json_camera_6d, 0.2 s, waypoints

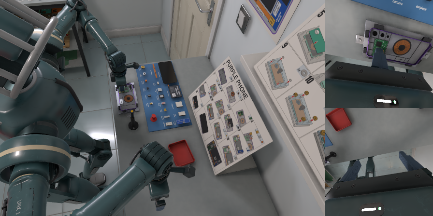R -21 231 718, -4 56 82, 22 81 -54, 110. L -205 -98 1248, -4 56 83, 22 81 -54, 0. Base. Camera 1004, 4 -57 -82
{"right": {"position": [-0.021, 0.231, 0.718], "rotation": [0.974, -0.163, 0.154, 0.222, 0.809, -0.544], "gripper": 0.110}, "left": {"position": [-0.205, -0.098, 1.248], "rotation": [0.976, -0.159, 0.150, 0.215, 0.814, -0.540], "gripper": 0.000}, "base": [0.000, 0.000, 0.000]}

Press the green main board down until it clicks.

{"right": {"position": [-0.019, 0.230, 0.719], "rotation": [0.974, -0.162, 0.156, 0.222, 0.808, -0.545], "gripper": 0.110}, "left": {"position": [-0.206, -0.092, 1.258], "rotation": [0.975, -0.154, 0.158, 0.216, 0.812, -0.542], "gripper": 0.000}, "base": [0.000, 0.000, 0.000]}
